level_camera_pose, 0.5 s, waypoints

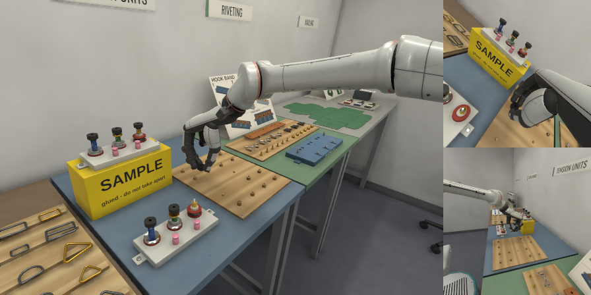R -42 353 637, 0 100 1, -84 -1 54, 16, tips 22 48 177, 33 86 177, 9 85 178, -14 61 79, -31 60 72. Camera 441, 2 42 91, 100 -5 0
R489588409500600501416499554016t500500500i500500500m500500500r500500500l500500500

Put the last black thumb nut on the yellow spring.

R487587382500600500412500547002t500513496i499495499m500494498l501500500
